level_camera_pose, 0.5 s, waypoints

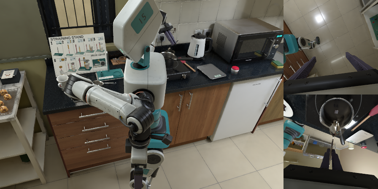R 274 683 1537, 50 60 -62, 78 0 63, 9. L 9 678 417, 0 100 0, -2 0 -100, 128. Base. Camera 1850, 2 62 79, 100 -3 0
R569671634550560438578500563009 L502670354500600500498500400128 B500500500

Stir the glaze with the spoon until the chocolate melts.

R568680635550561439577501564000
